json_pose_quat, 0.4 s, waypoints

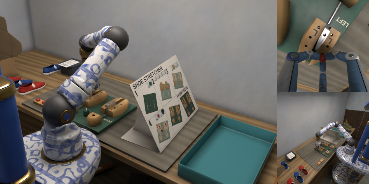R 468 245 85, 0 0 -100, 2 100 0, 16, tips 0 -16 132, 13 8 132, -14 8 132. Base. Camera -516 -695 754, 75 49 -45, 56 -83 3
{"arm": {"position": [0.468, 0.245, 0.085], "rotation": [0.001, -0.009, -1.000, 0.000], "gripper": 0.016, "thumb": [0.000, -0.016, 0.132], "index": [0.013, 0.008, 0.132], "middle": [-0.014, 0.008, 0.132]}, "base": [0.000, 0.000, 0.000]}

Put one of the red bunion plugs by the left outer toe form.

{"arm": {"position": [0.468, 0.245, 0.068], "rotation": [0.001, -0.010, -1.000, 0.000], "gripper": 0.001, "thumb": [0.000, -0.014, 0.131], "index": [0.009, 0.006, 0.130], "middle": [-0.009, 0.006, 0.130]}}
